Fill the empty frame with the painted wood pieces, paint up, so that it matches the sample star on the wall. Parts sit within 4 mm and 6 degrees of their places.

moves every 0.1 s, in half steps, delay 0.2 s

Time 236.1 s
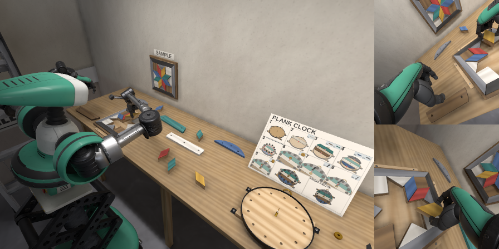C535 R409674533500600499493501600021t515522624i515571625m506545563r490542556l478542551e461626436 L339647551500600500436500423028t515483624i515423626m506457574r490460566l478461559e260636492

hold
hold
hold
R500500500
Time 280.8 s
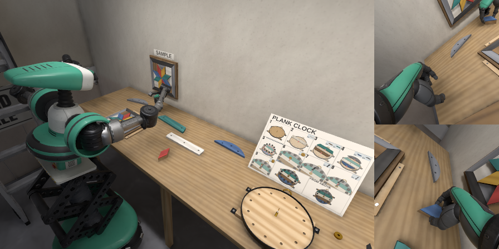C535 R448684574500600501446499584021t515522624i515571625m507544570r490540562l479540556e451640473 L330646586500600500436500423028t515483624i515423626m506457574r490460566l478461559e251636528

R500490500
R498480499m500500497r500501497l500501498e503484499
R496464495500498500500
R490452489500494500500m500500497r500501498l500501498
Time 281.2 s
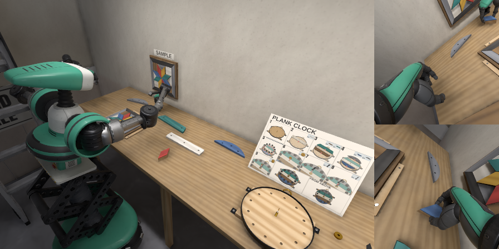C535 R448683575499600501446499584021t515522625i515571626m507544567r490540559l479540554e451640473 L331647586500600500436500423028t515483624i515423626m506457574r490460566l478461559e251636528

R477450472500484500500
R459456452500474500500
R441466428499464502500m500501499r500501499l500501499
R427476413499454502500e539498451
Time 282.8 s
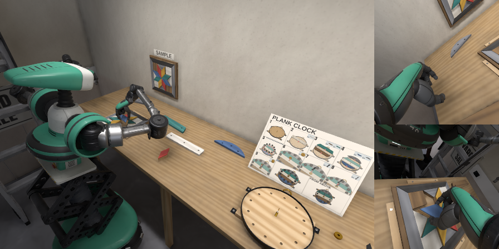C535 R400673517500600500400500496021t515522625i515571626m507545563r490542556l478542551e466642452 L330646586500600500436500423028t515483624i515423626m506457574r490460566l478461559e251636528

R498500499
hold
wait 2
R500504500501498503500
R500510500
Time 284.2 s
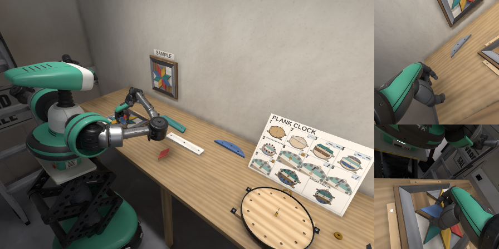C535 R399677516499600500400499492021t515522625i515571626m507545563r490542556l478542551e466645451 L330646586500600500436500423028t515483624i515423626m506457574r490460566l478461559e251636528

R501516498502500501500
R502516497
R502510497
hold
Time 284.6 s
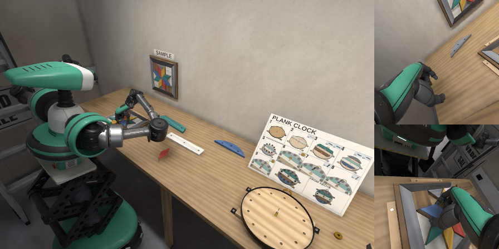C535 R399680516498600501400498492021t515522625i515571626m507545563r490542556l478542551e466646451 L330647586500600500436500423028t515483624i515423626m506457574r490460566l478461559e251636528

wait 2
R501500498t501506499i501494499
R501502498t500499500i500499500
Ri500501500
Rt500499500i500502500
Rt500498500i500502500
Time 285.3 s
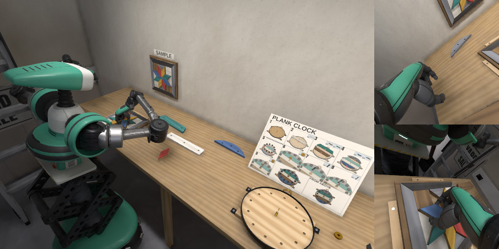C535 R399681516498600501400498492022t515521625i515572626m507545563r490542556l478542551e466647450 L330646586500600500436500423028t515483624i515423626m506457574r490460566l478461559e251636528

Rt500497500i500502500
Rt500495500i500505500m500499504r500500503l500498503
Rm500499506r500499504
Rt500498500i500502500m500500506r500497504l501498506
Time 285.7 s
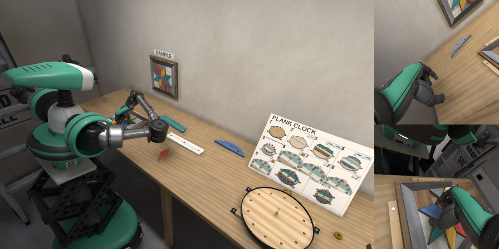C535 R399682516498600501400498492026t515519625i515574626m507545563r490542556l478542551e466647450 L330646586500600500436500423028t515483624i515423626m506457574r490460566l478461559e251636528

Rm500500506r500499505l501500504
R501492498m500499505r500500504l500500502
R505486496r500501503l500500502
R518478483498502499500r500500502e512484481
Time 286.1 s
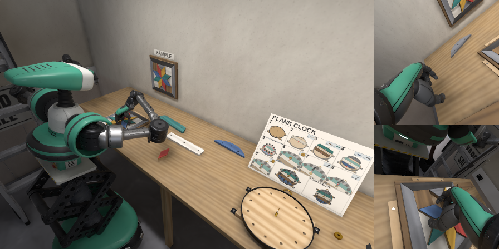C535 R399682516498600501400498492031t515515625i515578626m507544570r490540562l479540556e466647450 L330646586500600500436500423028t515483624i515423626m506457574r490460566l478461559e251636528

R534474467498504499500i500501500m499500501r500500502l500500502e518482459
R556474447500506500500e526486431
R572478432500508500500t500499500e527490406
R584484420498508499500l501499501e523492390
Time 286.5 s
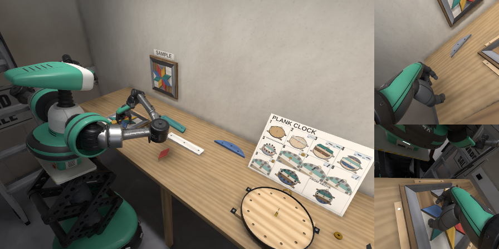C535 R403678512499600501400499494030t515515625i515578626m506543574r491540565l478540558e468645446 L330647586500600500436500423028t515483624i515423626m506457574r490460566l478461559e251636528

R589484416498508499500i500501500e515488385
R591488413498510499500e505486381
R590490414498510499500e495486382
R590494414497510501500e485484390
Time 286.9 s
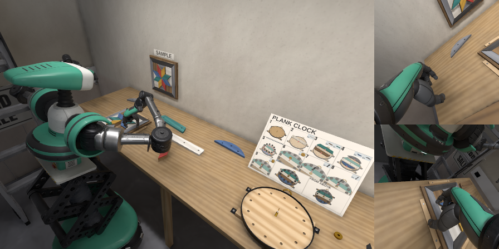C535 R420674497499600501400499500031t515515625i515579626m506543574r491541566l479539560e473642424 L331646586500600500436500423028t515483624i515423626m506457574r490460566l478461559e251636528

R591498413497508501500e477482392
R593504414498508499500e471482402
R592508416498510499500
R590512414497510501500
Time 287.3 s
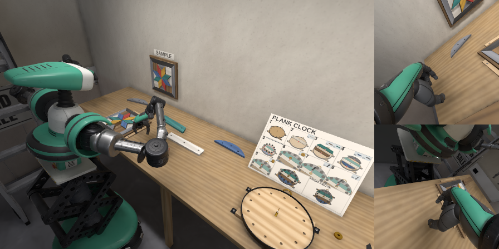C535 R438673479499600501400499507032t515515625i515579626m506543574r491541566l479539560e470639400 L330647586500600500436500423028t515483624i515423626m506457574r490460566l478461559e251636528

R590512414497510501500
R583510422498508499500
R572508432498506499500
R554506451498504499500
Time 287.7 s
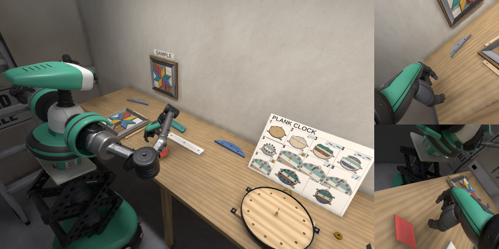C535 R457675462499600501401499514032t515515625i515579626m506543574r491541566l479539560e462635382 L330646586500600500436500423028t515483624i515423626m506457574r490460566l478461559e251636528

R535504470498504499500
R516502486
hold
hold
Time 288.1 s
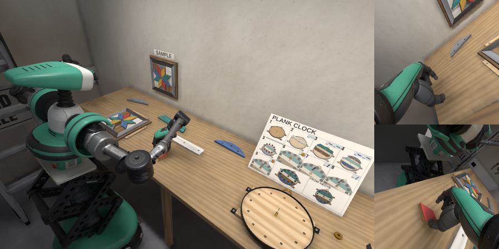C535 R469676451499600501402499518032t515515625i515579626m506543574r491541566l479539560e458633376 L330646586500600500436500423028t515483624i515423626m506457574r490460566l478461559e251636528

hold
hold
R502504501
R502510501498500499500
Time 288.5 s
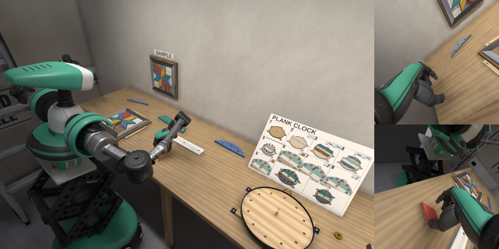C535 R470676451500600500402500518032t515515625i515579626m506543574r491541566l479539560e458633376 L330646586500600500436500423028t515483624i515423626m506457574r490460566l478461559e251636528

R503518502
R503524502499498497500
R502528501
R500526500t500503500i500497500
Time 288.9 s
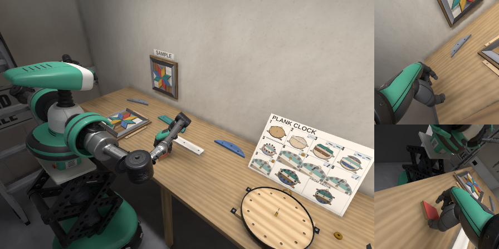C535 R470679451500600500402500518032t515515625i515579626m506543574r491541566l479539560e459633377 L330646586500600500436500423028t515483624i515423626m506457574r490460566l478461559e251636528

R500520500t500505500i500495500
R500512500t500505500i500494500
R500506500t500505500i500494500
Rt500505500i500493500
